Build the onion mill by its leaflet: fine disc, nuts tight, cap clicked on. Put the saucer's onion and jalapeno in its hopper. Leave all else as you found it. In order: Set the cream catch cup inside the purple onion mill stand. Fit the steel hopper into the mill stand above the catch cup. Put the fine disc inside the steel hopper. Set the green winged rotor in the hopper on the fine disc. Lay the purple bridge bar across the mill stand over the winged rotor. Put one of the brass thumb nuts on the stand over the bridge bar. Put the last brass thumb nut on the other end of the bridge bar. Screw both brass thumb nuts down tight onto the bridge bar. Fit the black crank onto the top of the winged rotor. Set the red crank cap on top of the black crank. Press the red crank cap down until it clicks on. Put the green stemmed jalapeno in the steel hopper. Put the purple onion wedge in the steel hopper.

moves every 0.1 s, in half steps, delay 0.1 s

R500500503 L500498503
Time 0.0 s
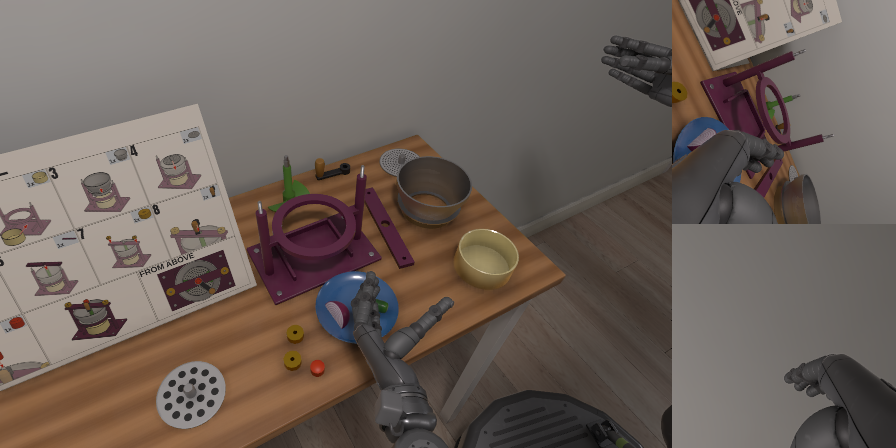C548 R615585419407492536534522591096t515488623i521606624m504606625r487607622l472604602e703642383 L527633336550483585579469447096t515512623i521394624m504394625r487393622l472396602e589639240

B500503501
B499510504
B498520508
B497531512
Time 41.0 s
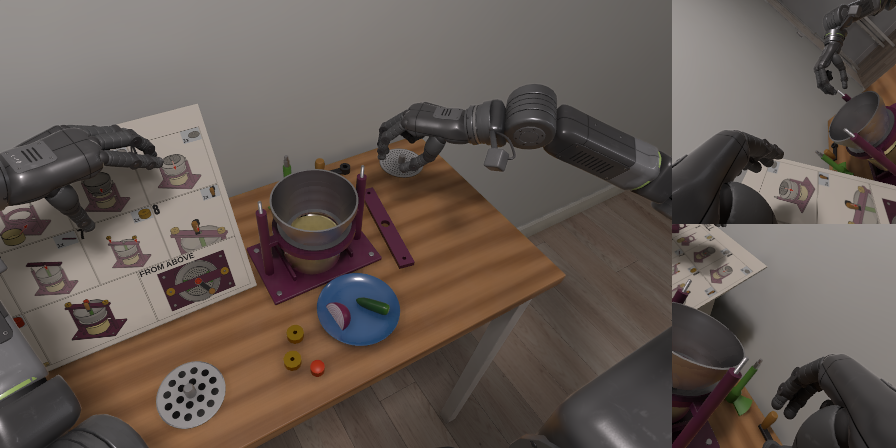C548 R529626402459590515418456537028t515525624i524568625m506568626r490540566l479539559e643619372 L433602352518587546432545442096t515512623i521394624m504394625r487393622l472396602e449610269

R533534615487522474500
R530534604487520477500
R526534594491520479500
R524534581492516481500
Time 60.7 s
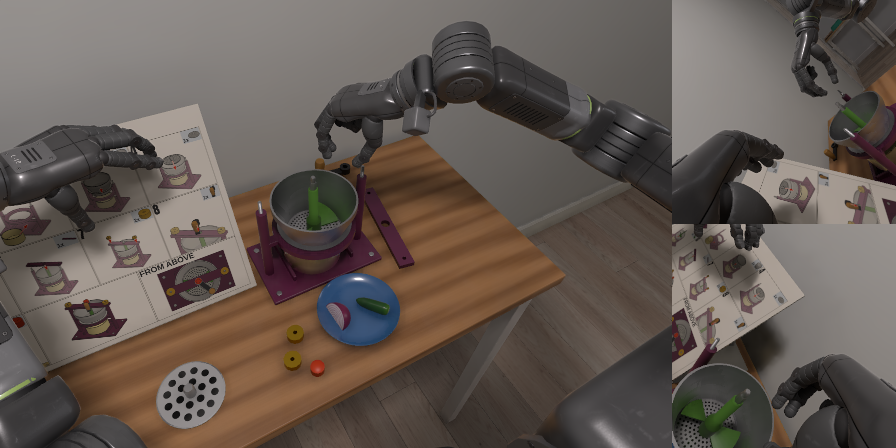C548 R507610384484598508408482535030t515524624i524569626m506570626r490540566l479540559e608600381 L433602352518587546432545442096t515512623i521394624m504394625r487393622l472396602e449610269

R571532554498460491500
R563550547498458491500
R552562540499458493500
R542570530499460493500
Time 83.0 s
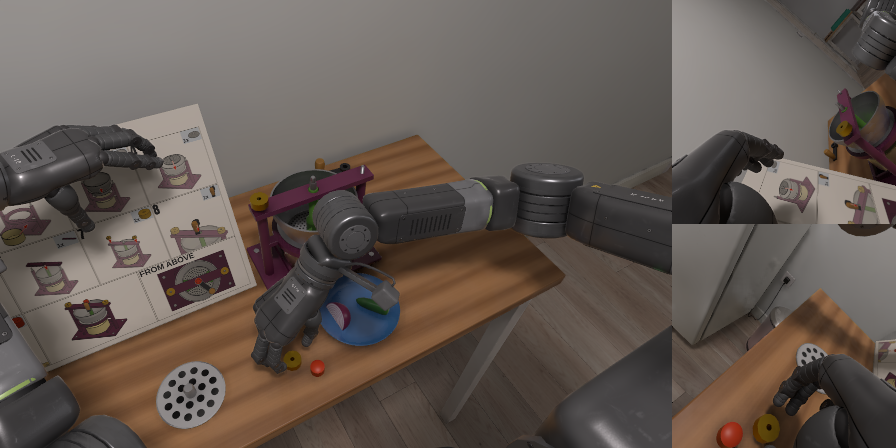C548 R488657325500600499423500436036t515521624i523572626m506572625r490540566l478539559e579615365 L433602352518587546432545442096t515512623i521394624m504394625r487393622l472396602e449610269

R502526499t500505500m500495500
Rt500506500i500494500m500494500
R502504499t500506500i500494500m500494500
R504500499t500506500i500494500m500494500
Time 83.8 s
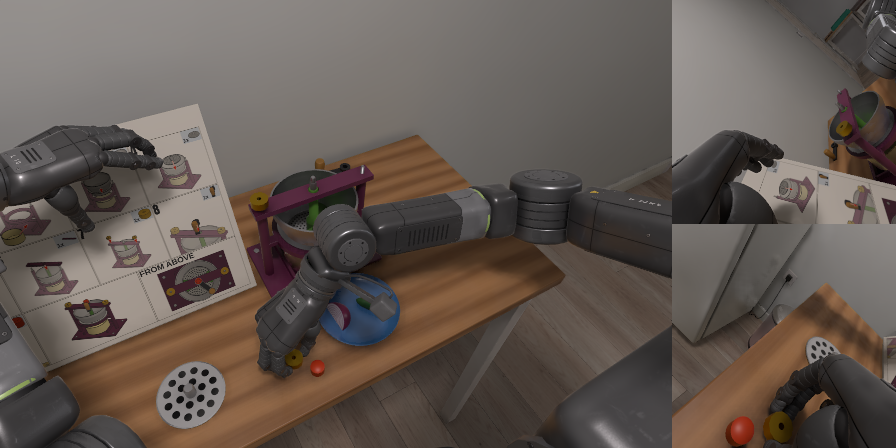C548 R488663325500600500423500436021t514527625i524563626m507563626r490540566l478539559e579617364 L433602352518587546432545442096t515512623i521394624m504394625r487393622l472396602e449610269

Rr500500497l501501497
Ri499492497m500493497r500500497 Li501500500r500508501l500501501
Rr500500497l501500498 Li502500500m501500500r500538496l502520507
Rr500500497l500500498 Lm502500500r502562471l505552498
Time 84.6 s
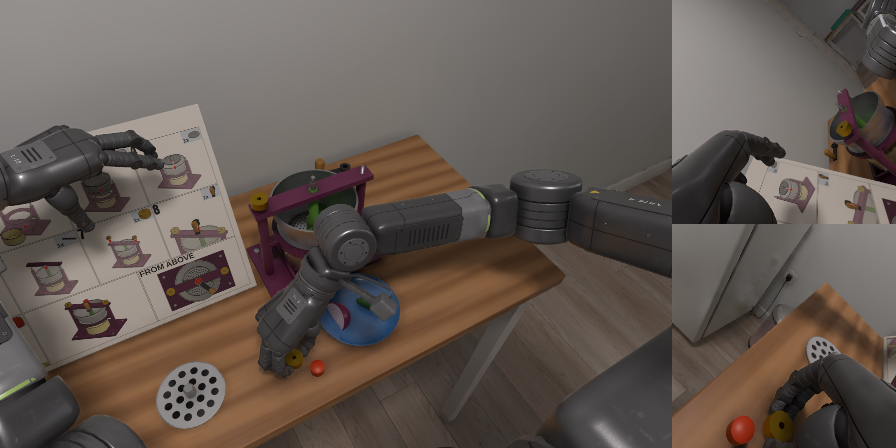C548 R488663325500600500423500436020t515528624i524563625m507563625r490541559l479540553e579617364 L433602352518587546432545442096t515512623i524395624m506394625r490460571l479462568e449610269

Lr500500498
R502496499 L503496500t500495501i500509501m500506500r500500499l500500497
R502488499r499501499l500501499 L504496502500498500500t500489501i500514501m500511500
R503474498 L504494505499496498500t500488501i500513500m500512500
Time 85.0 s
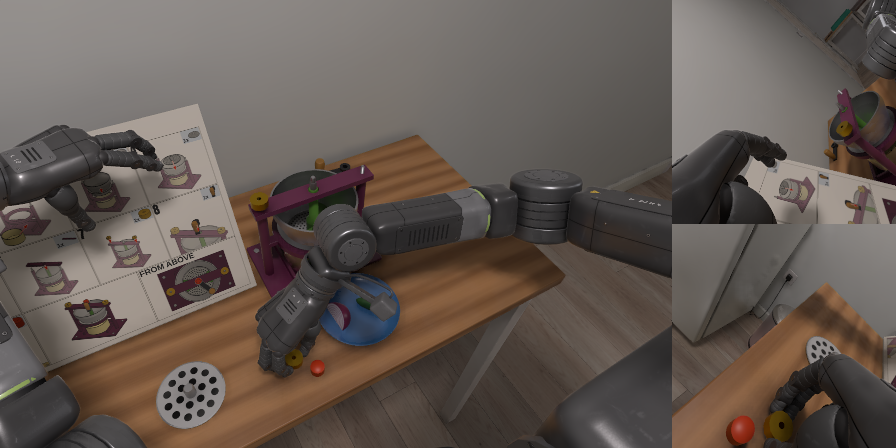C548 R488663325500600500423500436020t515528624i524563625m507563625r490541557l478541552e579617364 L433602352518587546432545442094t515509624i524401625m506398625r490460567l478461560e449610269

R507458499 L503492508497492500500t500487500i500511500m500512500
R514452502 L504490512497488500500t500488500i500512500m500512500
R525450506 L507488515496486498500t500487500i500512500m500512500
R541452506 L507486518495482497500t500488500i500512500m500512500
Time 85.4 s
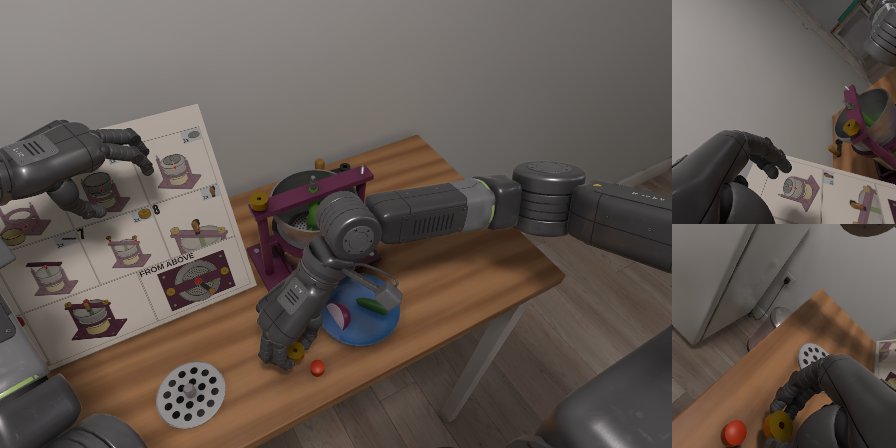C548 R489656325500600499423499436020t515528624i524563625m507563625r490542556l478542551e580614366 L433601354516587546436545437061t515492624i524418625m506414625r490460566l478461560e449610269

R556450509500502500500 L506484521495480497500t500489500i500505500m500512500
R567442516 L506484523493478498500t500492500i500504500m501505500
R572436527500504500500 L507484525493478498500t500498500m501504500
R574432541e562464540 L509484524492476496500t500501500m500501500
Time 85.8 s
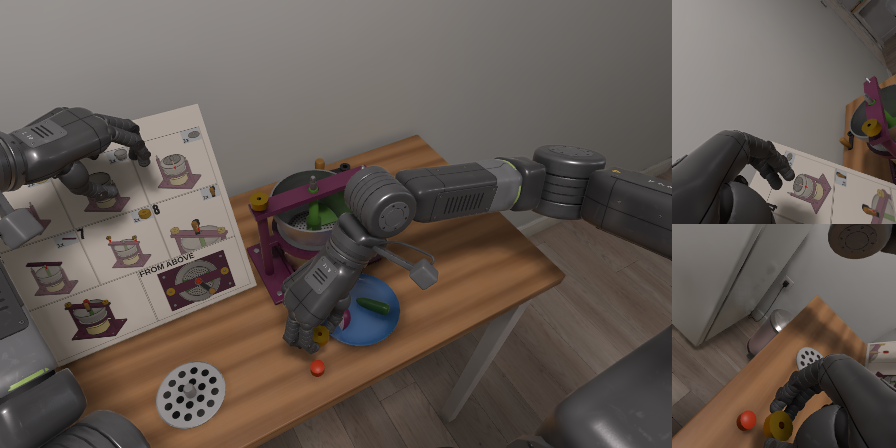C548 R499646328499600500422499437020t515528624i524563625m507563625r490542556l478542551e587611371 L434598358512589544446543427039t515480624i524426625m506426625r490460566l478461560e449609270

R569428558500504500500 L512486521493472495500t500494499i499505499m500505499r500500498l501500499
R560426572 L515488519492468496500t500498500i500501500m500501500r500500499l501500500
R548430582500504500500 L519492518491466495500t500495500i500502500m500503500
R531440587 L522494515491466495500t500502500i500498500m500499500r500500501
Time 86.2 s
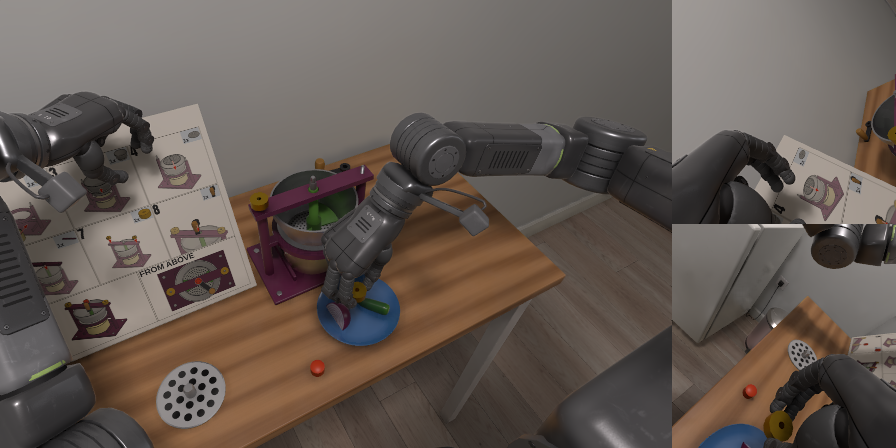C548 R512632339499600500421499439020t515528624i524563625m507563625r490542556l478542551e600604378 L436596362507591541462540416033t515477624i524429625m506429625r490460565l479461559e449609271

R515452590500502497500 L526496513491466495500
R507460589500502497500 L526500507491468495500m500498500
R501462588 L528500503491470495500
R501464588500502500500 L529504498491472495500
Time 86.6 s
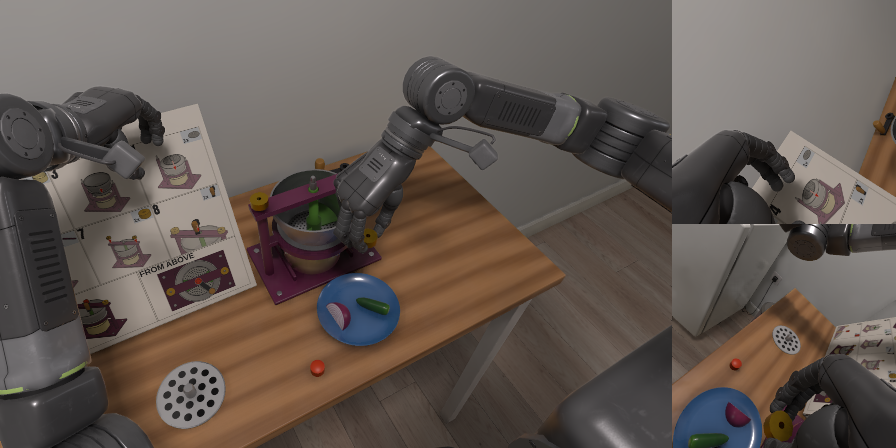C548 R514624356500600500420500440020t515528624i524563625m507563625r490542556l478542551e605599381 L440597364502593536483535408036t515479624i523428625m506428625r490460566l479461559e450610270

R500464587500502500500 L529504495492474496500
R500464587501504502500 L528508493492476496500
R500464587t503517495r500501499 L528508493492478496500
R501468581 L531508493492476496500
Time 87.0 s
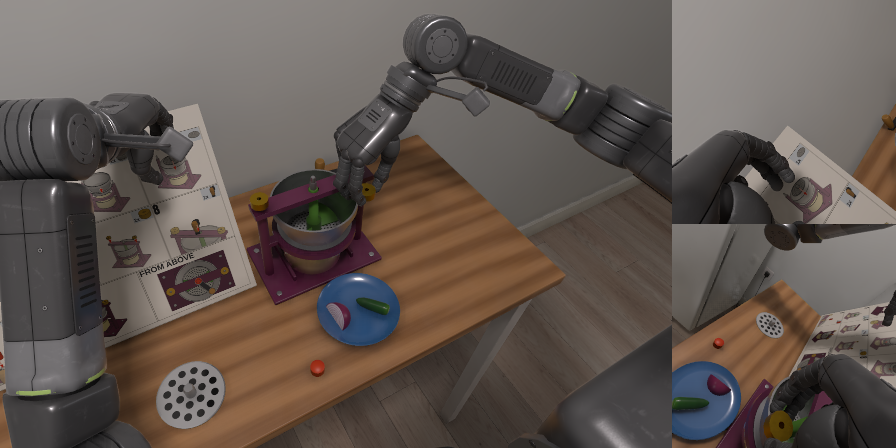C548 R514617373499600500419499442020t515528624i524563625m507563625r490542556l478542551e605594382 L444598363499595530500530405036t515479624i523428625m506428625r490460566l479461559e450611269

R502470570500502500500e483468501 L533508494492474496500
R501480553e487474500 L537510496491472495500
R502494534 L539512497491468495500
R502510519 L544514501488466494500
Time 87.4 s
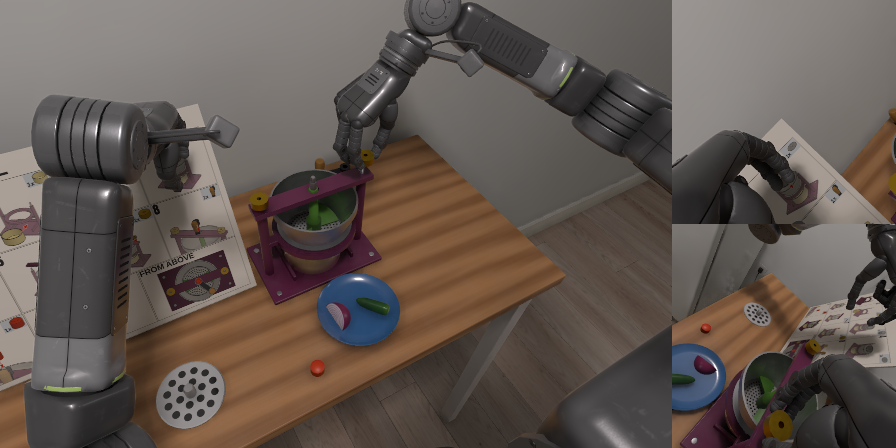C548 R514613386499600499418499443020t516528624i524563626m507563625r490543556l478542551e602589382 L450601362497597525518525405036t515479624i523428625m506428625r490460566l479461559e450612269

R502516509 L547512504488462494500
R502514503 L546512507488462494500
L547514508488460494500
R503500498 L547514511488460494500
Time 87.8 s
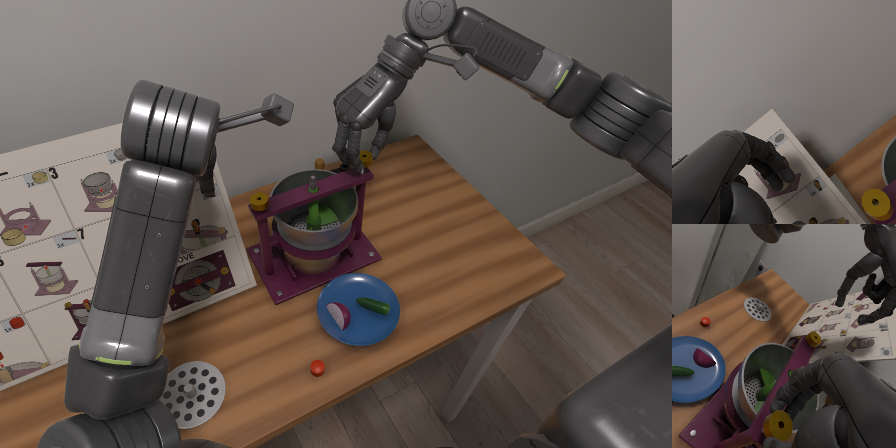C548 R514615388499600500418499443020t516528624i524563626m507563625r490543556l478542551e602590382 L458604363496599516542516411036t515479624i523428625m506428625r490460566l479461559e452612276

L546514512488462494500
L543512512488464494500e524488555
L543512512489466493500e517478547
L537508511491468495500e510470538
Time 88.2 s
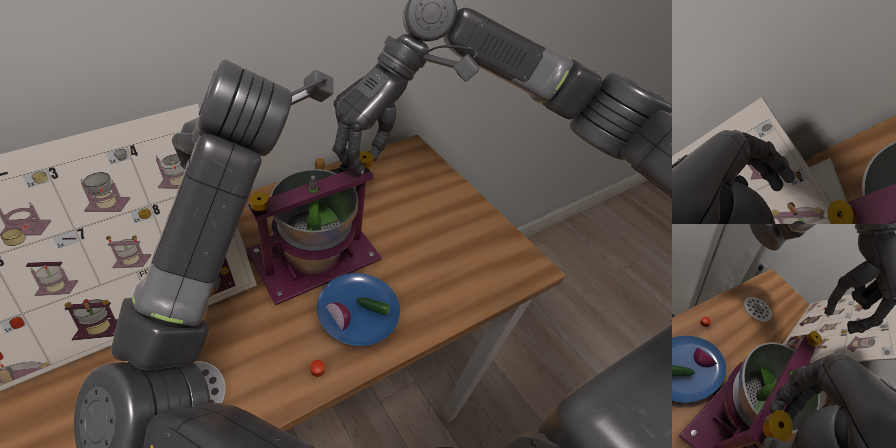C548 R514616388499600500418499443020t516528624i524563626m507563625r490543556l478542551e602590382 L467607365497600507564508423036t515479624i523428625m506428625r490460566l479461559e457611286

L532508511492472496500e507468531
Rt501516495 L526506507493478498500e502466522
L522506505495484497500e496464514
L515506503495488497500e492468506
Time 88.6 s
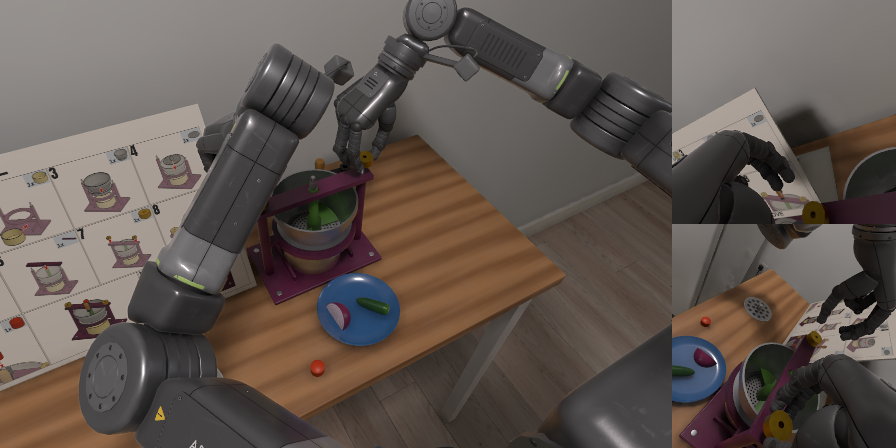C548 R514616388499600500418499443020t516528624i524563626m507563625r490543556l478542551e602590382 L472609367499600502576502435036t515479624i523428625m506428625r490460566l479461559e459605293

L510508503496492498500e494478502
L506512501e496490498
L504518499500498500500e494498492
L503524498e491500489
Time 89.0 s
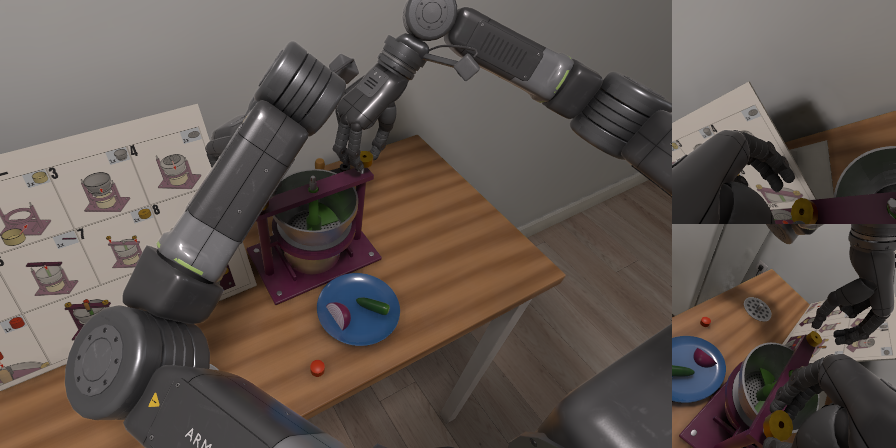C548 R514616388499600500418499443020t515528624i524563626m507563625r490543556l478542551e602590382 L474611367500600500579500439036t515479624i523428625m506428625r490460566l479461559e458601294

L502524499e493502488
L502524499e493500488
L502526499e493500488
L502522499e491498489
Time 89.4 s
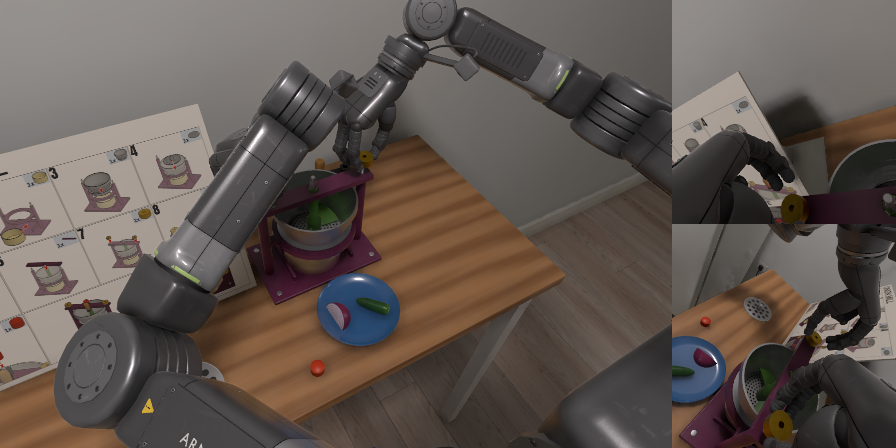C548 R514616388499600500418499443020t515528624i524563626m507563625r490543556l478542551e602590382 L474616367500600500580500440036t515479624i523428625m506428625r490460566l479461559e456601291

L502516499e494494492
L502508499e495494494
hold
hold
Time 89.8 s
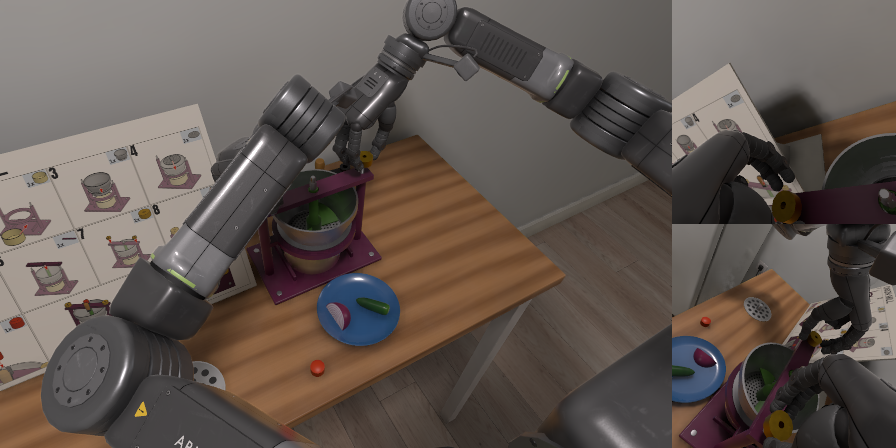C548 R514616388499600500418499443020t515528624i524563626m507563625r490543556l478542551e602590382 L474620367500600500580500439036t515479624i523428625m506428625r490460566l479461559e455600290

hold
Rt500516495i498491497
hold
L503496498
L503494498
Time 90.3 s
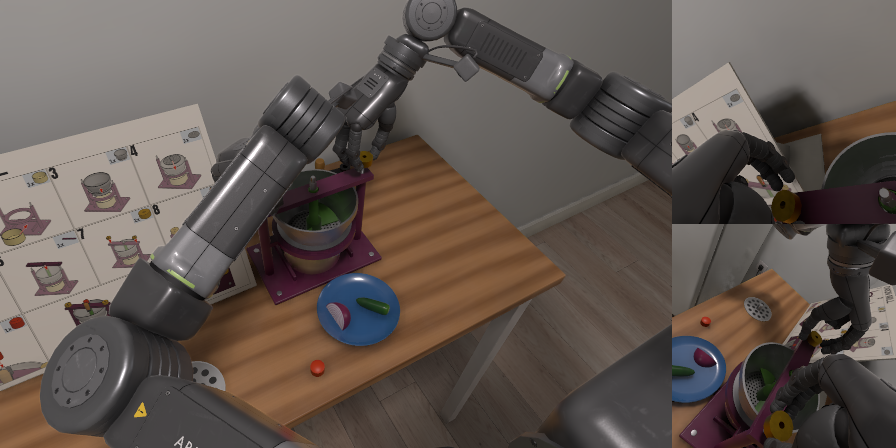C548 R514616388499600500418499443020t514528624i523563625m507563625r490543556l478542551e602590382 L474620367500600500580500439036t515479624i523428625m506428625r490460566l479461559e455600289

hold
L503496498
hold
hold
R502498499
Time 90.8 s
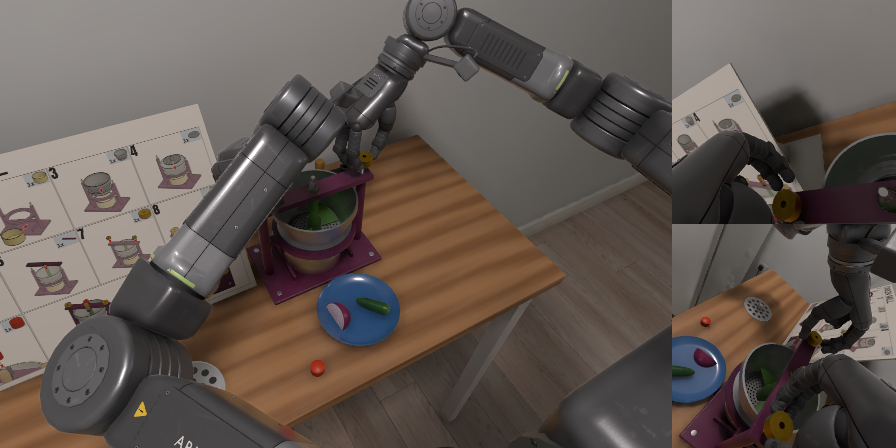C548 R514616388499600500418499443020t514528624i523563625m507563625r490543556l478542551e602590382 L474619367500600500580500439036t515479624i523428625m506428625r490460566l479461559e455600290

R500502497499502498500
R499506498
R499510498
R502510499
R502510499
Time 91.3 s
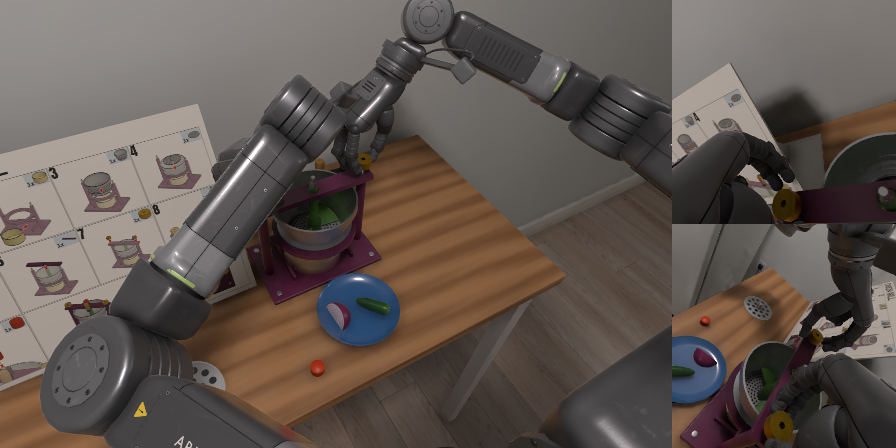C548 R513617388500600499418500443020t514528624i523563625m507563625r490543556l478542551e601591382 L474619367500600500580500439036t515479624i523428625m506428625r490460566l479461559e455600290

R502508499500500500500 L502498499
R502504499
Rt502516495
hold
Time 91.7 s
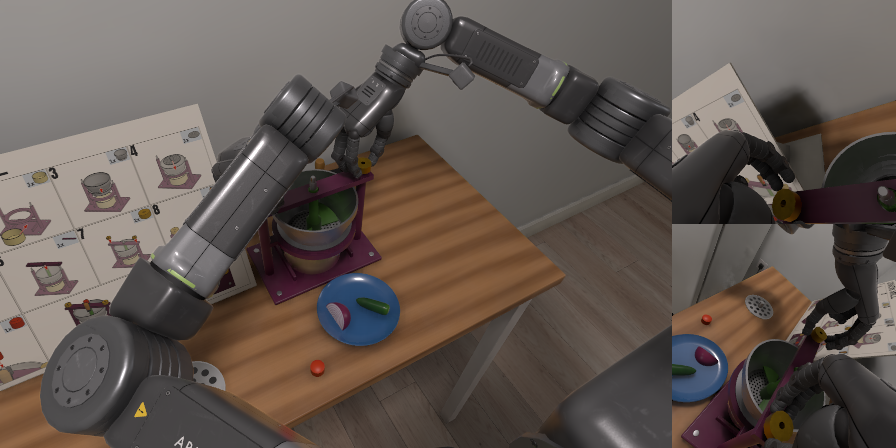C548 R513619388500600499418500443020t514528624i523563625m507563625r490543556l478542551e601592382 L474619367500600500580500439036t515479624i523428625m506428625r490460566l479461559e455600290

hold
R503500500501498502500t501511498i499494499m499495499 L502498499500498500500t500496500i500503500m500503500
R504502499503496500500t501503500i500501500m499500500r500498507l501498506 L500500497500496500500t500497500i500501500m500501500e496490498
R504502499503498500500 L500500497500498500500t500491499i500503500m500504499r500500498l500499498e495488497
R503502500502510499500t501504500 L502498499500508500500t500497500i500503500m500504500r499500500l499500500
R503502500500546500500r500500502 L503496500500546500500t500502500i500504500l500500501
